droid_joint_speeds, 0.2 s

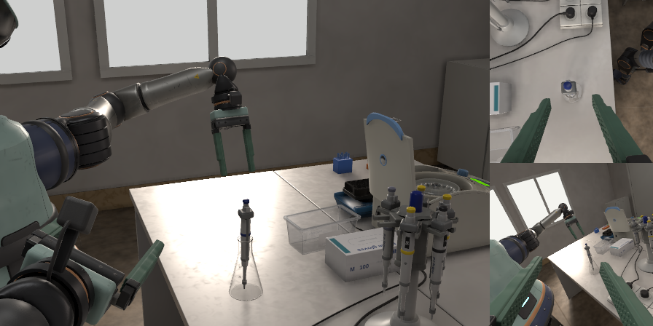R joints 49 35 -20 99 -46 84 -23, 383 -87 466, -30 95 -7, 87 24 -43, 80. L joints 97 124 -78 101 -71 98 -61, 206 559 314, 28 -24 -93, -67 -74 -1, 57. Torso joints 384. Camera 760 -537 733, -42 85 -31, 90 43 -1

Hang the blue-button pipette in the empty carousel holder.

[0.00, 0.00, 0.00, 0.00, 0.00, 0.00, 0.00, 0.00, -0.10, -0.07, -0.27, 0.03, -0.15, -0.24, -0.04, 0.29, 0.000]
